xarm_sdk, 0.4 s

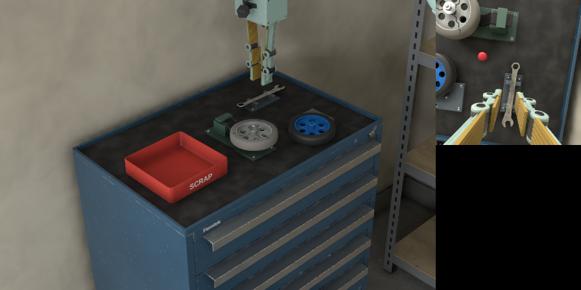R 1063 -22 99, -1 1 -100, 100 0 -1, 30. Camera -209 1211 1001, 65 -54 -54, -66 -75 -3
arm.set_servo_cartesian([1063.3, -22.0, 99.2, -179.5, -0.4, 90.0])
arm.set_gripper_position(145)

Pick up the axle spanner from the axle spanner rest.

arm.set_servo_cartesian([1071.2, -30.3, 88.2, -180.1, 0.0, 90.0])
